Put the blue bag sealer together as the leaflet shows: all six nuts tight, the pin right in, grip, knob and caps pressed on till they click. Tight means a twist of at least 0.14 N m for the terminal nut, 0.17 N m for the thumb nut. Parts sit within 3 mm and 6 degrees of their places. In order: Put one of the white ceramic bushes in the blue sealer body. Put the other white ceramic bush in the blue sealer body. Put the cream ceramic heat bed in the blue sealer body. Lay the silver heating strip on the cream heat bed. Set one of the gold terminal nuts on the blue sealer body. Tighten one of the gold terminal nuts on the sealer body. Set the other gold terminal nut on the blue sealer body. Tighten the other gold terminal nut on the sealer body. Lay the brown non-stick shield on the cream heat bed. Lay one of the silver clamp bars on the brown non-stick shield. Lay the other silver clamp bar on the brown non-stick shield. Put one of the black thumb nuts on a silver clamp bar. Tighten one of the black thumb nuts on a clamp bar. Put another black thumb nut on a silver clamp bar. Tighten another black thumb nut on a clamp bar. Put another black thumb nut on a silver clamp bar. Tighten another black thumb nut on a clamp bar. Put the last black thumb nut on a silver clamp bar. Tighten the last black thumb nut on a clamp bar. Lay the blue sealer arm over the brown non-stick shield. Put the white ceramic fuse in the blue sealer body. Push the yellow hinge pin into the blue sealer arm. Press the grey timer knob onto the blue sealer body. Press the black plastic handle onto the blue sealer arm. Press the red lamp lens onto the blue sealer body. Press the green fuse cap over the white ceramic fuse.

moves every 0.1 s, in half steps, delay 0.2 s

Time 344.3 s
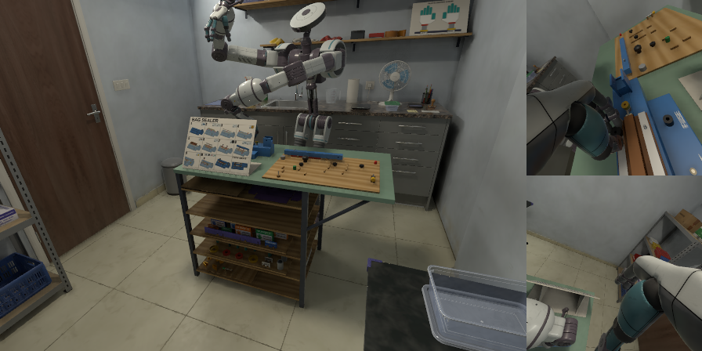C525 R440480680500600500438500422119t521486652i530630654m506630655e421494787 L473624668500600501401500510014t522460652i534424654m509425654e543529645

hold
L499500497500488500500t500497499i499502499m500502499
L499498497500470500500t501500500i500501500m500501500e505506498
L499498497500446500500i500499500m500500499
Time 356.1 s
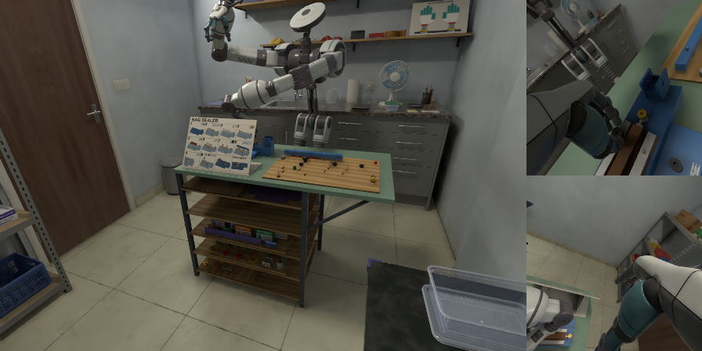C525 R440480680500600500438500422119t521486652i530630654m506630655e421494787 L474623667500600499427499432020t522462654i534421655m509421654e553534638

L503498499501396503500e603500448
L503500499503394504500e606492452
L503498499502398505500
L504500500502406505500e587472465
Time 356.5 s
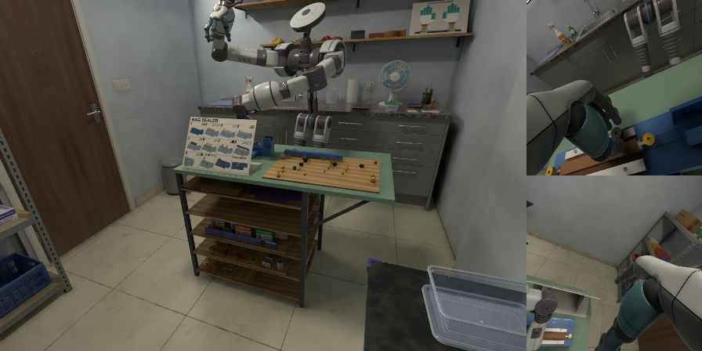C525 R440480680500600500438500422119t521486652i530630654m506630655e421494787 L474623667502600498495498400025t522465654i534419655m509419654e571536628

L504500502502416505500
L500500500502426505500e543446481
L500502500500442504500
L500500500501468503500
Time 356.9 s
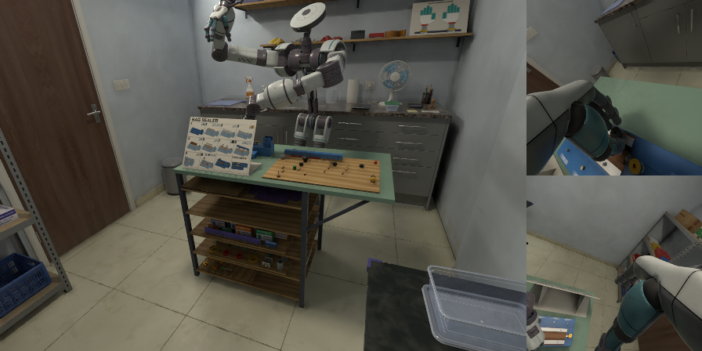C525 R440480680500600500438500422119t521486652i530630654m506630655e421494787 L474623667502600499560498420025t522465654i534419655m509419654e588529621

hold
hold
hold
Lt500497500i499502500m500502500
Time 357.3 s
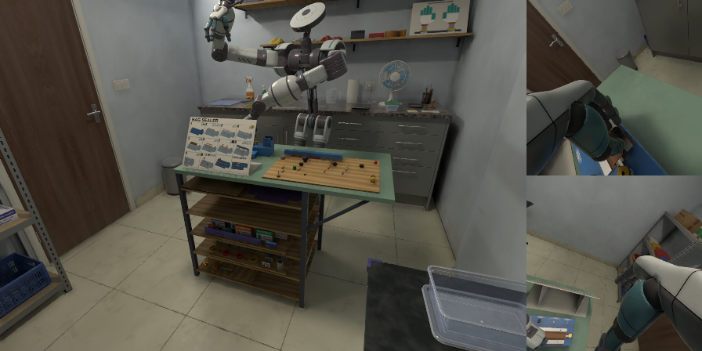C525 R440480680500600500438500422119t521486652i530630654m506630655e421494787 L474623667501600500580499439025t522465654i534419655m509419654e590521619

Lt500494500i499505500m500505500
Li500505500
Lt499495500i500505500m500505500
Lt500498499i500501499m500501499
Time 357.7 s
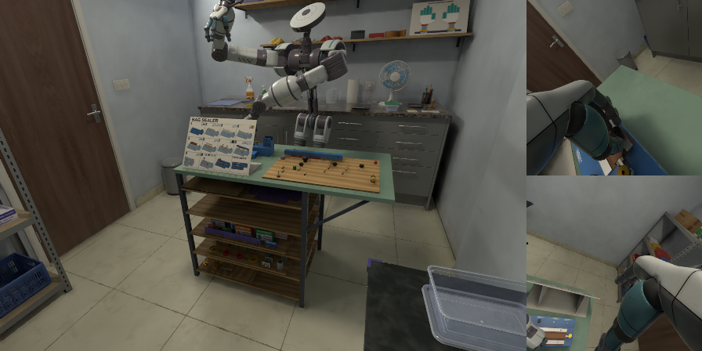C525 R440480680500600500438500422119t521486652i530630654m506630655e421494787 L474623667500600500579500439020t522462654i533421655m509422654e590521619

Lt501492498i499503499m500503499
Lt501487496i499505498m499505497
Lt501486495i499506498m499507497
L500502500500504500500t501486496i499507498
L501502503500518500500t501489497i499506498m500505498
L500504504500536500500t501494499i499504499m500503499
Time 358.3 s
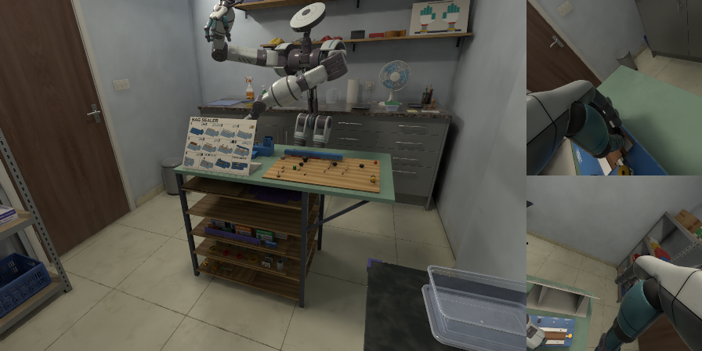C525 R440480680500600500438500422119t521486652i530630654m506630655e421494787 L474623667500600500579500439013t522458653i534424654m508425654e590522619

L501504503501554498500t501496499i500502500m500502500e481550511
L499504502501568498500
L499504502501582498500e441544525
L499504502501590498500
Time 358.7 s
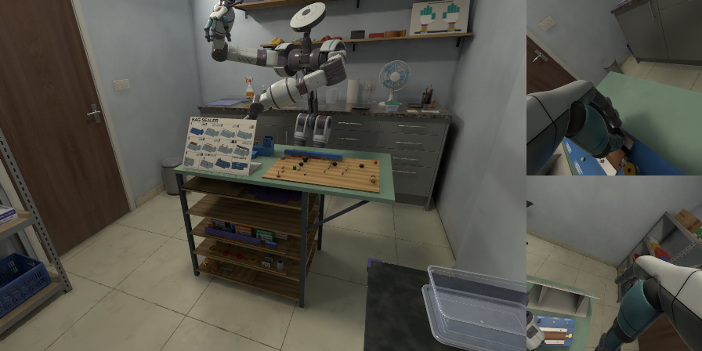C525 R440480680500600500438500422119t521486652i530630654m506630655e421494787 L474623667500600499562500422014t521459653i533425654m508425654e589529620

L497504501499600497500e405520540
L497504501499606497500e391506549
L497504501499608497500
L496504503498608495500e394490557
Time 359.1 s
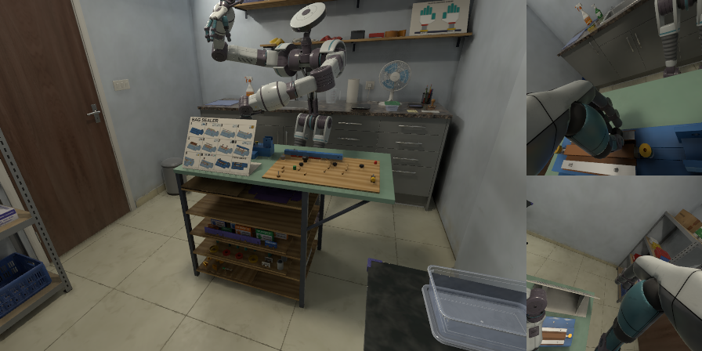C525 R440480680500600500438500422119t521486652i530630654m506630655e421494787 L474623667499600500502500400013t522459653i534425655m508425654e575536626

L496504503497608496500
L496502503497610496500t498494498i499502499m501500500e416478552
L499502502497610496500
L498502504495606497500e443466539
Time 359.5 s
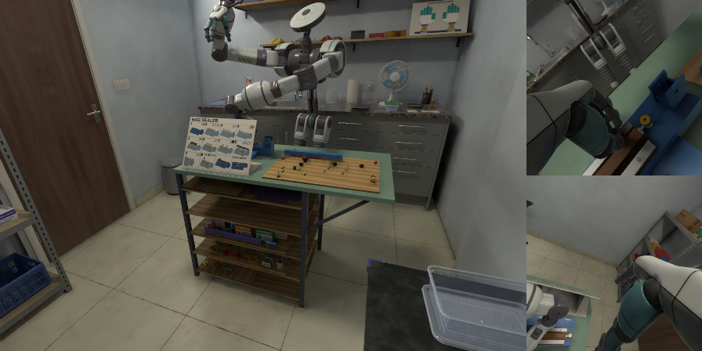C525 R440480680500600500438500422119t521486652i530630654m506630655e421494787 L474623667498600501430500428013t523459653i534425655m508426654e555535637

L498504504496592498500
L499502502496572498500
L500504500498540499500
L500504500498514499500t499496499e490490506
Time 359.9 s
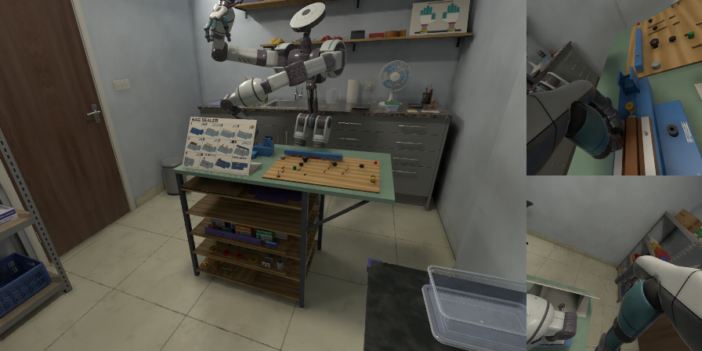C525 R440480680500600500438500422119t521486652i530630654m506630655e421494787 L473623667499600501400499495013t522458652i534424654m509425654e544529644

hold
hold
L500502500498484499500t499497500
L500500500500464500500t500499500i500501500m500501500
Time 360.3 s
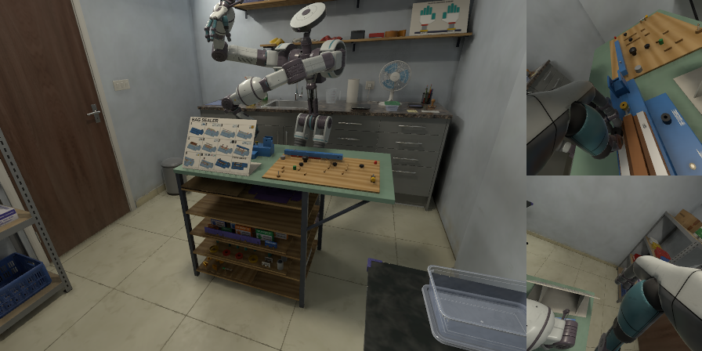C525 R440480680500600500438500422119t521486652i530630654m506630655e421494787 L473623667500600500401500513013t522458653i533424654m509425654e543527645

L501500498500440500500t500501500i500499500m500499500e516522490
L501500498500422500500
L501500498500408500500t501501500i500498500m500499500e537526474
L502502496501400503500t501501500i500498500m500498500
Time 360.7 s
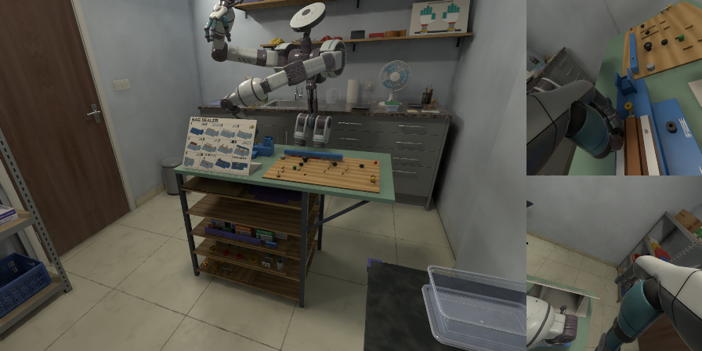C525 R440480680500600500438500422119t521486652i530630654m506630655e421494787 L473623668500600500401500488015t521459653i534424654m509424654e544529644

L502502496501396503500t501503500i500497500m500497500e569522456
L504500497502394501500
L503498499502394501500t501502499e592510449
L504502500503394504500t500501500m500499500
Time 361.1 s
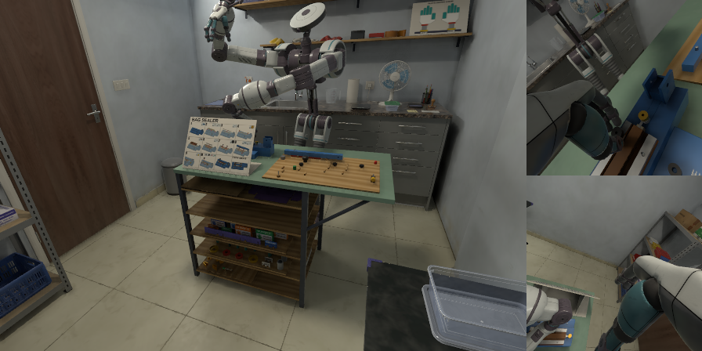C525 R440480680500600500438500422119t521486652i530630654m506630655e421494787 L473623667500600499432499427019t522462653i534421654m509422654e554535637

L503500499503394504500m500499500e606498447
L504500500503396504500t499501501
L502498501503402504500m500499500e593476461
L504500502502408505500
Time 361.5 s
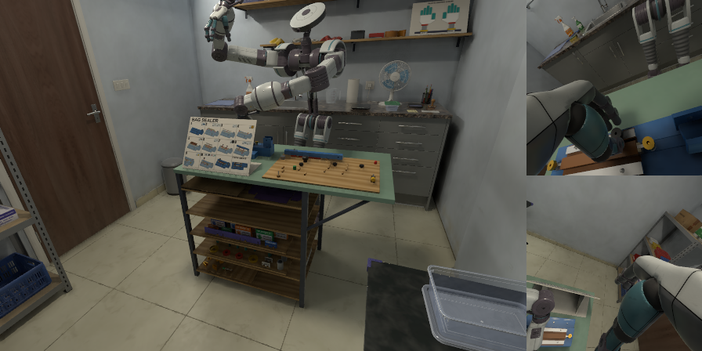C525 R440480680500600500438500422119t521486652i530630654m506630655e421494787 L474623668501600498503498400023t522463653i534420654m509420654e574536627

L502500501502418505500e557452479
L502502501503430504500
L500500500501452503500
L502502501501478503500
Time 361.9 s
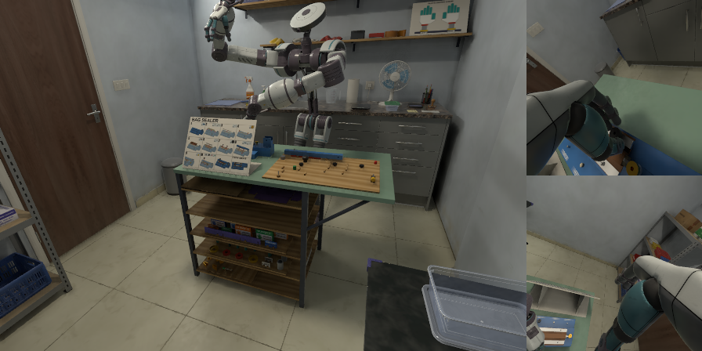C525 R440480680500600500438500422119t521486652i530630654m506630655e421494787 L475624668501600499564498423024t521464653i534420654m509419654e588528620

hold
hold
Lt500499500
Lt500495500i500503500m500504500
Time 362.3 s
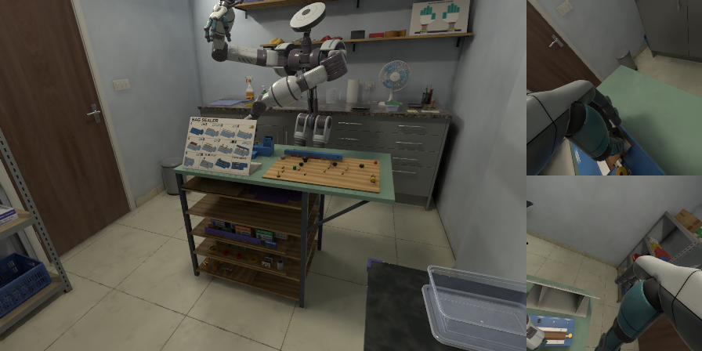C525 R440480680500600500438500422119t521486652i530630654m506630655e421494787 L474624668500600500579500439024t521464653i534420654m509419654e590522620

Lt500494500i500504500m500505500
Lt500495500i500505500m500505500
Lt500500499i500505500m500499500
Lt500500499i500505500
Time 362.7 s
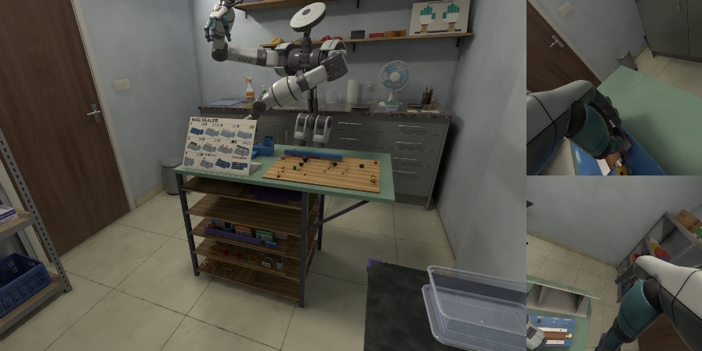C525 R440480680500600500438500422119t521486652i530630654m506630655e421494787 L475624668500600500579500439018t522461654i534422655m509422655e591522620

Lt500495499i500501500m500503499
Lt501490498i499502499m499506498
Lt501490498m499506498
L498500499500510500500t501490497i499503498m499506498
L496500498500524500500t501490497i499504498m500506498
